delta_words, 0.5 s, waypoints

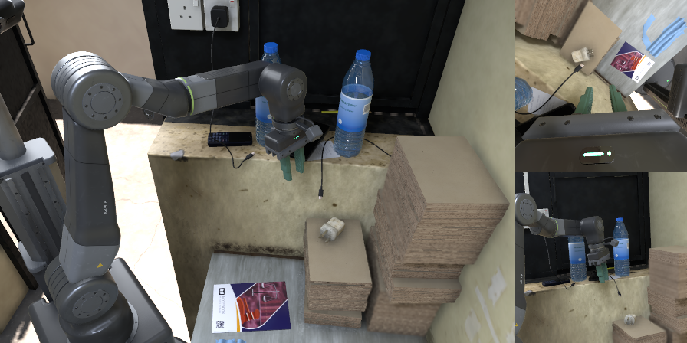R 83 608 730, 14 99 -5, -76 7 -65, 30. Camera 1013, 0 64 77, 100 1 0

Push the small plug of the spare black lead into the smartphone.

R right 44 down 21 near 5 tipaway 9 cw 32 tipleft 3
